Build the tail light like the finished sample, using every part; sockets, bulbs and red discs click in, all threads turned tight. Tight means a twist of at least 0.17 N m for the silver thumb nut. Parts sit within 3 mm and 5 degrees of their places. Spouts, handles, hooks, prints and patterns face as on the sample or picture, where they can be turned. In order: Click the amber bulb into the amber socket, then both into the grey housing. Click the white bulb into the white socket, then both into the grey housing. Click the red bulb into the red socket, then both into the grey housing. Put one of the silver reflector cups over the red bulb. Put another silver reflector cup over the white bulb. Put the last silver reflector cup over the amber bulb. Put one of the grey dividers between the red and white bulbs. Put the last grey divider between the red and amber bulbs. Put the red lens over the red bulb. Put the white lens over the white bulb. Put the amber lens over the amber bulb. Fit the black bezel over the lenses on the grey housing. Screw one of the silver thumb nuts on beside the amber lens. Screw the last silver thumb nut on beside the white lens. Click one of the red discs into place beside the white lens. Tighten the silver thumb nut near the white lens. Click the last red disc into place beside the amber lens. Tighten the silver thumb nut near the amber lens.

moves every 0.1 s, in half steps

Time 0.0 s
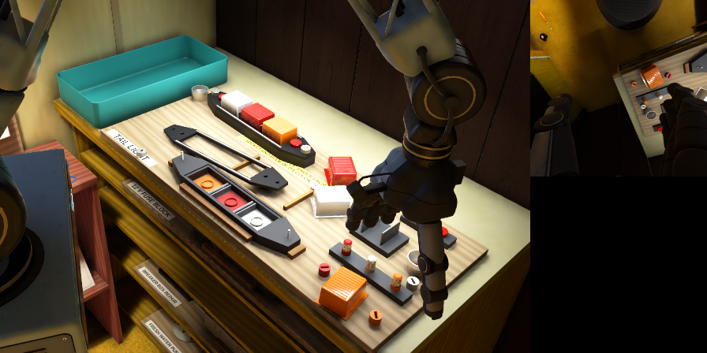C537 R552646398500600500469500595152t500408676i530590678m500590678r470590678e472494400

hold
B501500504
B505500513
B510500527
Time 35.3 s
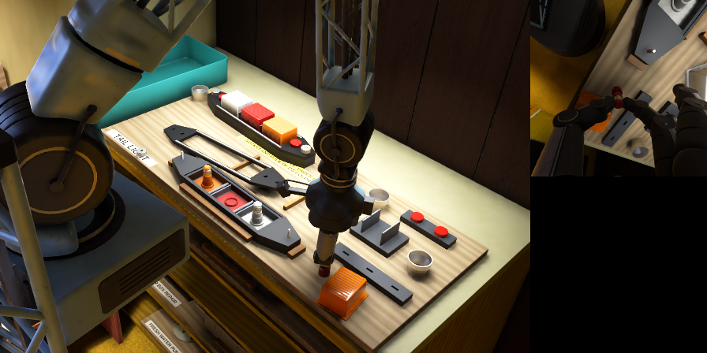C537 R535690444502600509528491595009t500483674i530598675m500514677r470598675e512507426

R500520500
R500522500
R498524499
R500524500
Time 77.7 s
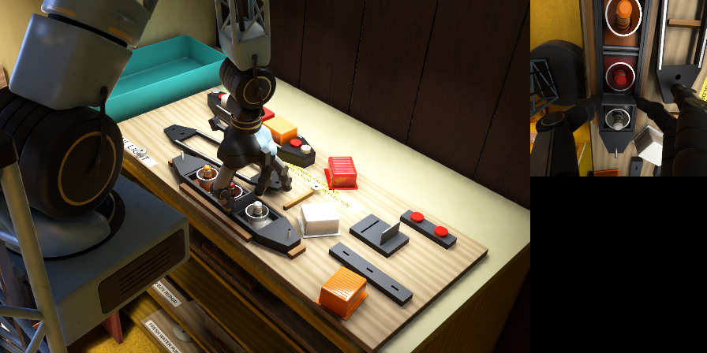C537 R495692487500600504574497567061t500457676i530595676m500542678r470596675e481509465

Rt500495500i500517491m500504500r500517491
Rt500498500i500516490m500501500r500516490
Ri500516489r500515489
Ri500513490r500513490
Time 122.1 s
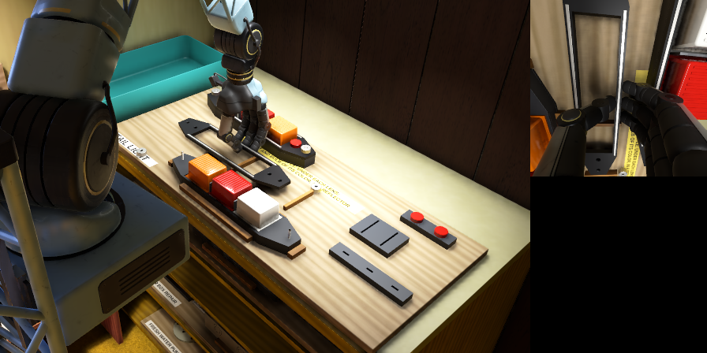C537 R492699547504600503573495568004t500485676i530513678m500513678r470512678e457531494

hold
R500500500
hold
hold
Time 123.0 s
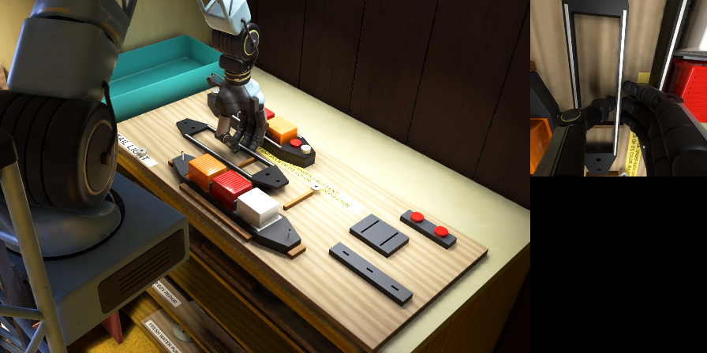C537 R490699547504600503573495568006t500484676i530514678m500513678r470513678e457531494

hold
R501502498t500499500i500501500m500501500r500501500
Rt500499500i500501500m500501500r500501500
Rt500497500i500503500m500503500r500503500
R500500500t500492500i500506500m500508500r500507500
R500496500t500489500i500508500r500508500
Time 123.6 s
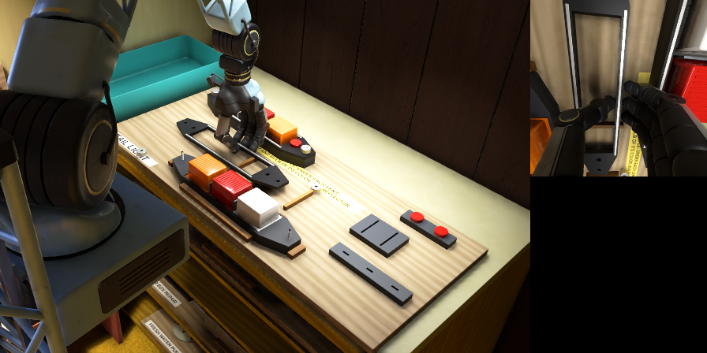C537 R490699547504600503573495568012t500482676i530518678m500518679r470517679e457530494

R500484500t500489500i500505500
R500472500t500495500i500502500
R501456498t500501500
R501448498t500502500m500500499
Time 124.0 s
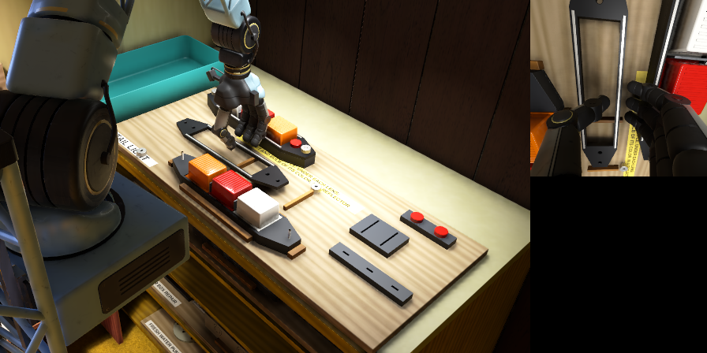C537 R490695547504600503573495568026t500473676i530523678m500523679r470523679e455527491

R500440500t500502500
R501442498t500499500i500502500m500502499r500502499
R499456497t500495500i500506500m500506500r500505499
R495474496497502501500t500491500i500509500m500509500r500508500
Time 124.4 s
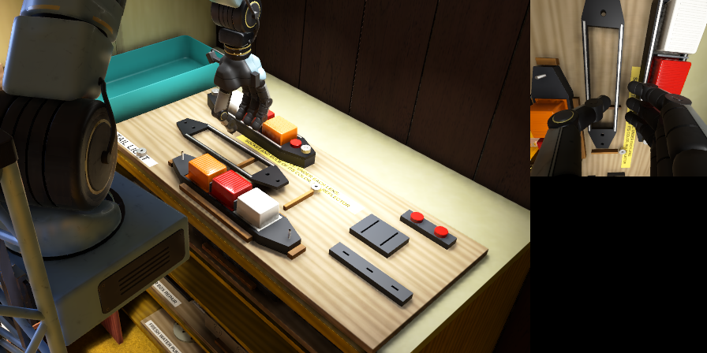C537 R490682547504600504573495568028t500473676i530525678m500524678r470525678e453519486

R490492493t500489500i500511500m500511500r500511500
R486504491t500488500i500511500m500511500r500512500
R487512488499500502500t500488500i500511500m500512500r500512500
R487518488t500488500i500511500m500512500r500511500
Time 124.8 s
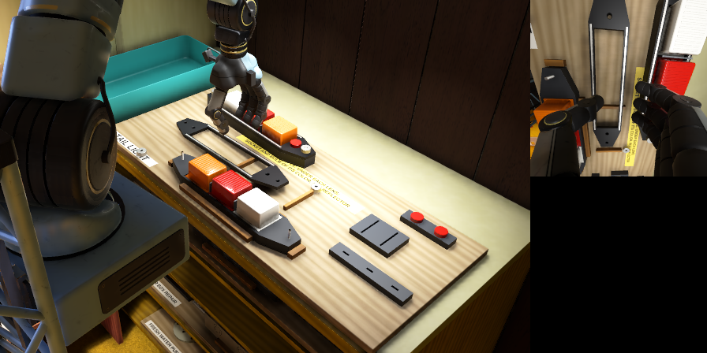C537 R488682545503600503574496567050t500462676i530536678m500536678r470536678e452519485

R488520490t500488500i500512500m500512500r500511500
R488520492499500502500t500488500i500512500m500511500r500512500
R492518493t500488500i500511500m500511500r500511500
R494516492
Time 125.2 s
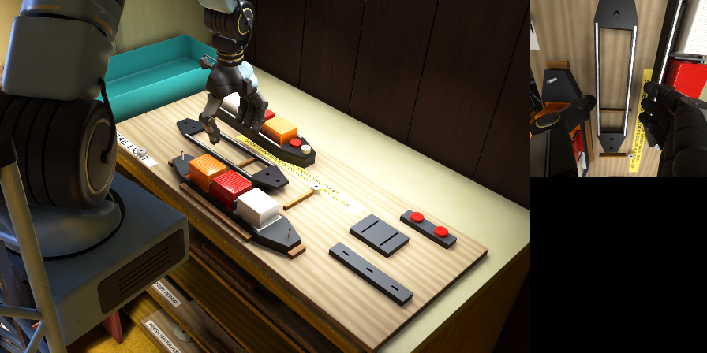C537 R486686543502600502574497567081t500447676i530551678m500551678r470552678e453520487

R494514494497502501500m500504500
R493512496
R495510496
R497508497
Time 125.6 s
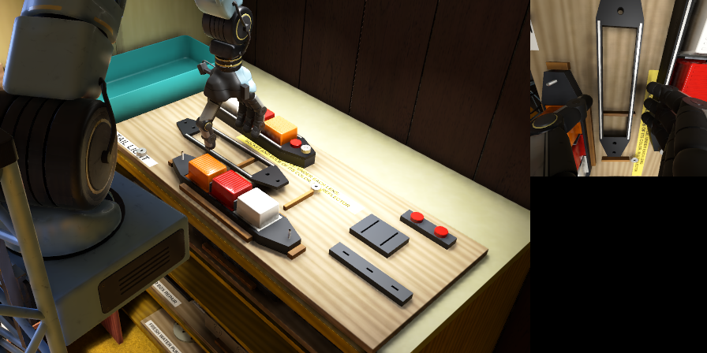C537 R484689542501600501575499567089t500443676i530555678m500555678r470555678e452522488

R497506497
R497506497
R499504497
hold
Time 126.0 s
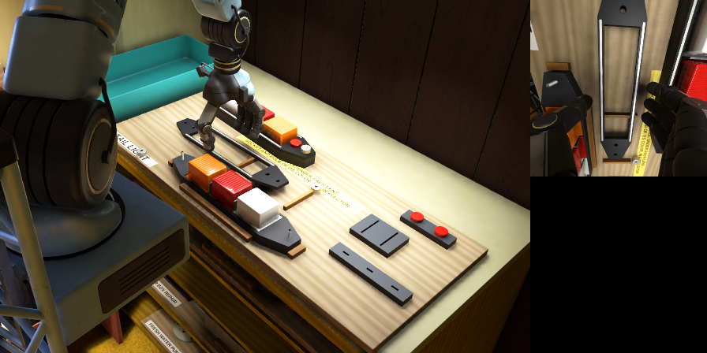C537 R484690542501600501575499567089t500443676i530555678m500555678r470555678e453522488

hold
R500508500
R502518501
R503526499
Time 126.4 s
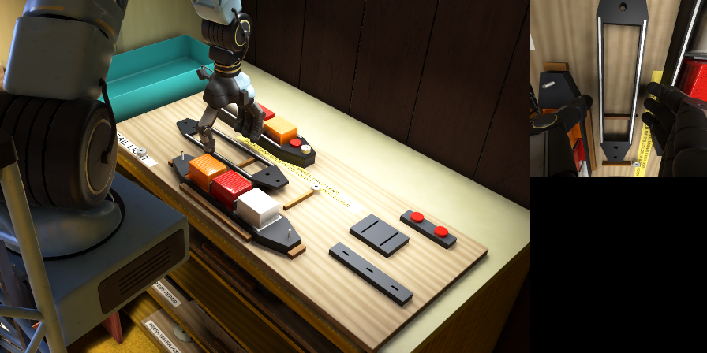C537 R484693542501600501575498567089t500443676i530555678m500555678r470555678e453524489

R500530500
R498528499
R500524500
R502516501
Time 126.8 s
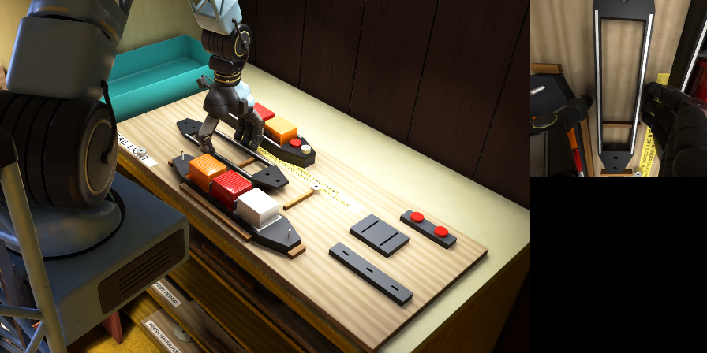C537 R484698542501600501574499567089t500443676i530555678m500555678r470555678e455528492

R500510500
hold
hold
Rt500502500i500498500m500498500r500498500
Rt500505500i500495500m500495500r500495500
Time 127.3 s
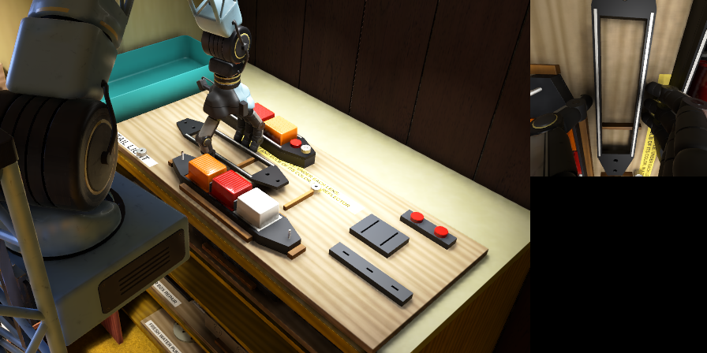C537 R484699542501600501575499567088t500443676i530554678m500554678r470554678e455528493

Rt500509500i500492500m500491500r500491500
Rt500505500i500496500m500499500r500499500
Rt500504500m500498500r500499500
Rt500508500i500497500m500497500r500497500
Rt500514499i500494500m500493500r500493500
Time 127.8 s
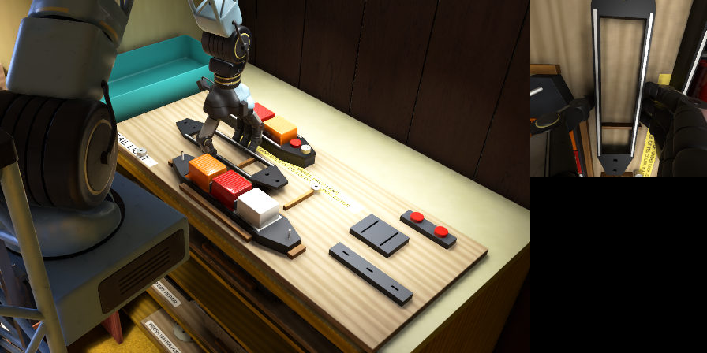C537 R484699542501600501575499567077t500449676i530549678m500549678r470549678e455528493

Ri500493499
Rt500516498i500490499m500491499r500491499
Rm500491499r500491499
Rm500491499
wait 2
R502494501e494496498
R501486498e492490493
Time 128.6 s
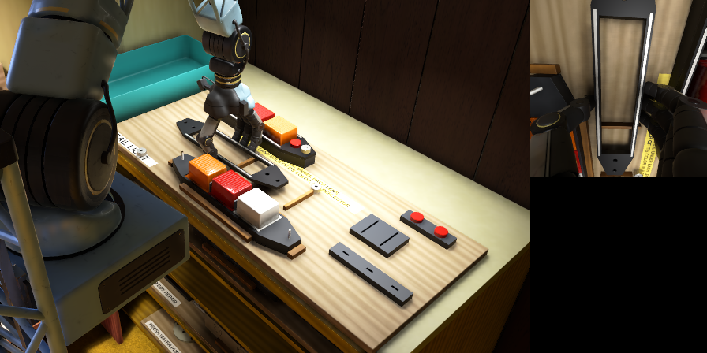C537 R484699542501600501575499567075t500450676i530548678m500548678r470548678e455528493

R501466492502500501500e492472480
R502442482
R503416465
R504408442502500501500
